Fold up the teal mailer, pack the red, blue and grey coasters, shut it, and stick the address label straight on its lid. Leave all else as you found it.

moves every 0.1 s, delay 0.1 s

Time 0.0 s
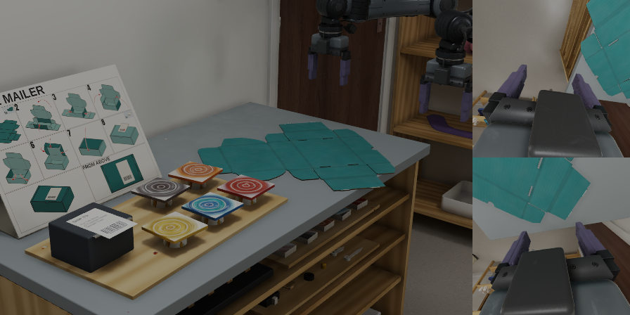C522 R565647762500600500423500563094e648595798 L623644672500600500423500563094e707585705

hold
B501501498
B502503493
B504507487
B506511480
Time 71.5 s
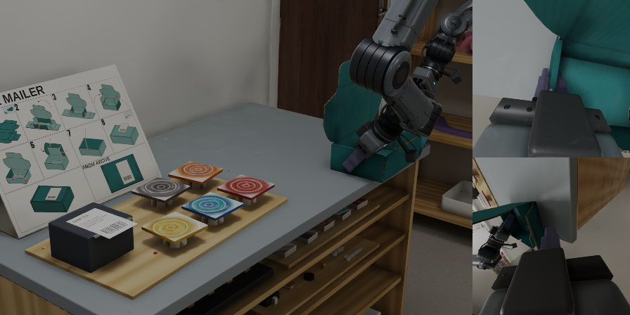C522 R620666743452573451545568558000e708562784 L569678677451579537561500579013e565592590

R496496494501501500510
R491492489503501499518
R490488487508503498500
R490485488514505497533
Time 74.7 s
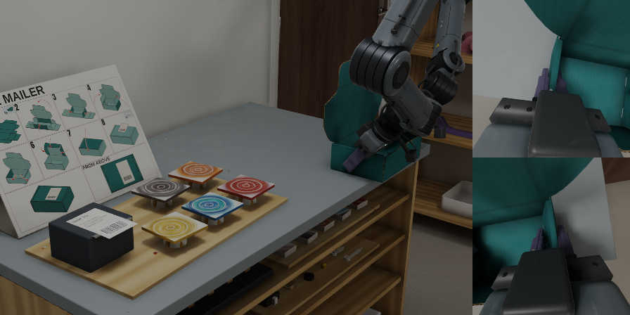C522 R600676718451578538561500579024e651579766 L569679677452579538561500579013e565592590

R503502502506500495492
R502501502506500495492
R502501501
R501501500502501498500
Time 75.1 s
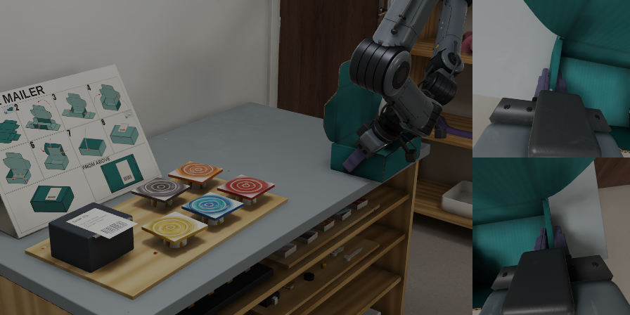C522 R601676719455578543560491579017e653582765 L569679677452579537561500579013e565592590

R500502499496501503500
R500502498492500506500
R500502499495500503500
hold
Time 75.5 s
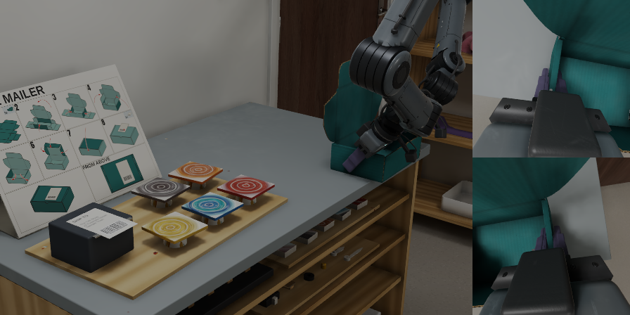C522 R601676719451578538561500579013e651578766 L569679677452579537561500579013e565592590

R501502500500501499495
hold
hold
R501503500499500500509 L500503499500500500509
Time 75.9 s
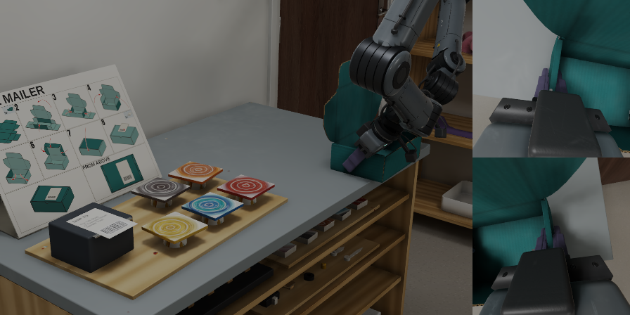C522 R601676719451579538561500579013e651579766 L569679677451579537561500579013e565592590

R501505500
R501507500e497501497
R501510500
R501512500 L500505499
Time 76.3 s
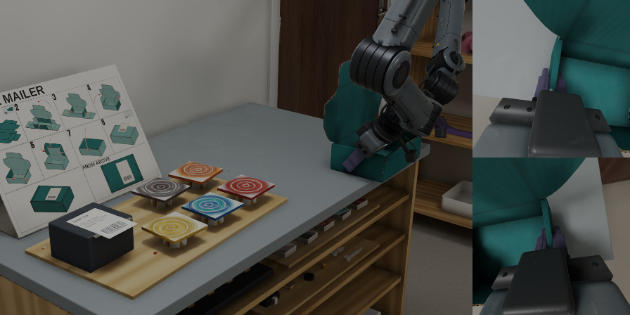C522 R601677719451579538561500579014e650578766 L569679677452579537561500579014e565592590

R501511500 L500507499
R502510500 L500508499500500501507
R502511500500500500507 L500509499
L500509499
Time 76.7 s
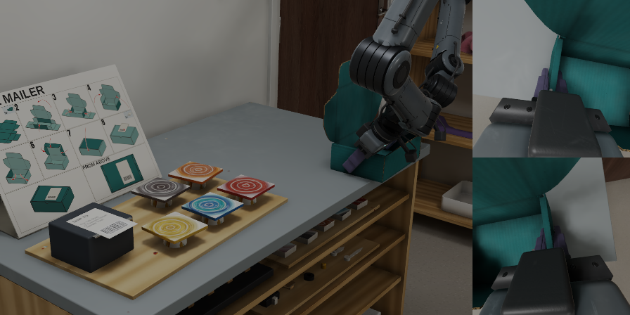C522 R601679719452580537561500579015e651579766 L569679677452580537561500579014e565592590

hold
hold
R501508501502500502500
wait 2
R501504501 L499504500501500502490
R499500500 L497500500
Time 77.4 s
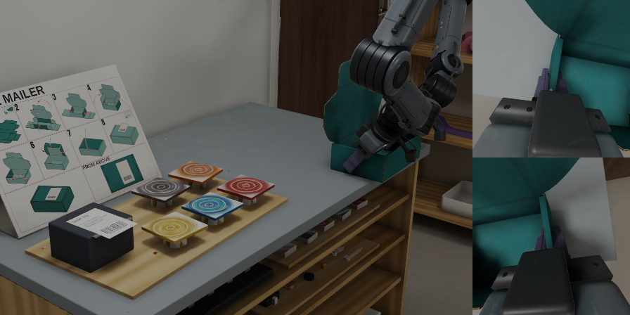C522 R601679719453580537561500579014e652580766 L569679677453580537561500579014e565592590

R488500496 L486500497e492494498
R476500492 L473500494501501502500
R468501489500501501500 L466500490
R469501488500501501500 L466501489
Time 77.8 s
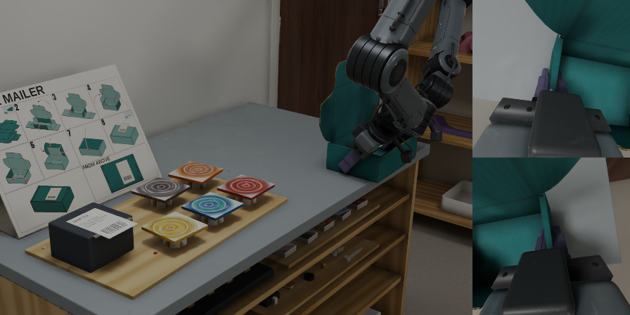C522 R596679718452579538561500579014e651582764 L564679676452579538562500579013e562590588

R471501489 L468501490500501501500
R471501489501501501500 L468501490
R470501489501501501500 L468501490
R471501489 L468501490500501501500
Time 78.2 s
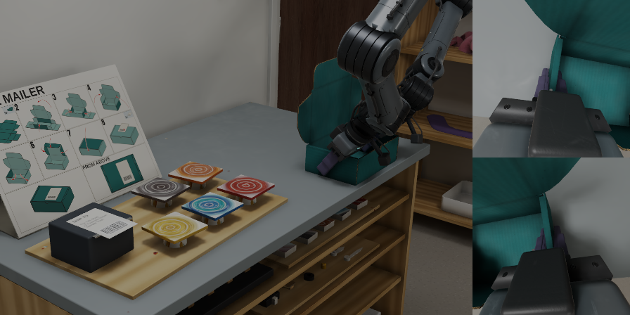C522 R583679713453579538562500578014e650586757 L550679672453579538562500578013e557583583

R471501489500501501500 L468501490e489486495
R471501489500501501500 L469501490
R471501489 L469501490
R474501490501501501510e483501478 L471501491500501501510
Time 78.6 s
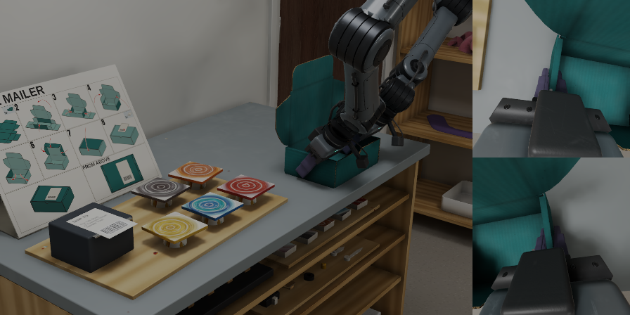C522 R570679709453579538563500578014e646589748 L537679668453579539563500577013e552577580

R483501494 L481501494501500501504
hold
L500501501500500501500
hold
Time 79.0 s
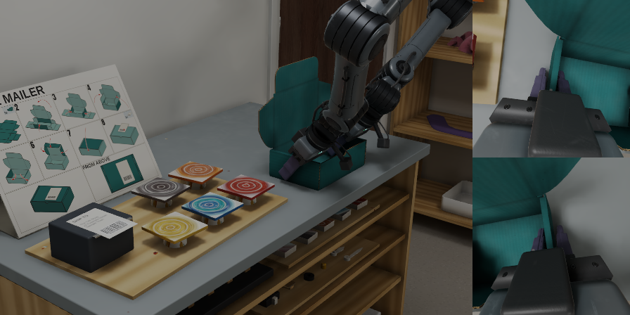C522 R562678706453579539564500577024e641589742 L529679665453579539564500577023e551574578

hold
R502502500500500500510 L501502501501500500517
hold
L501502501500500501500
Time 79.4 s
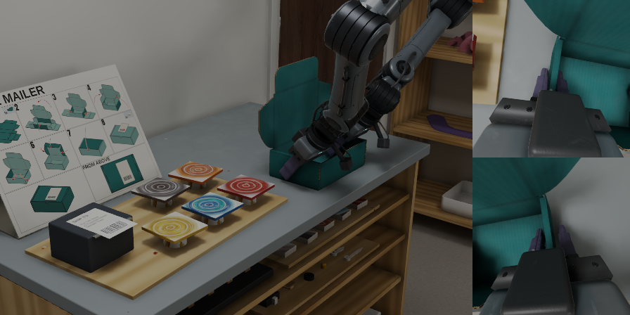C522 R562679706453580539564500577034e641589742 L529679665453579539564500577017e551574578

R501502501501500501500
hold
hold
hold
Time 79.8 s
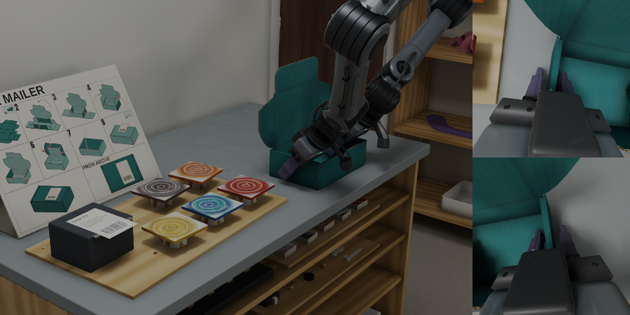C522 R562678706453579539564500577034e641589742 L529679665453579539564500577034e551574578

hold
R502500500 L502499501
R506490497 L506489498
R510478494 L509478494
R510472492 L510473492
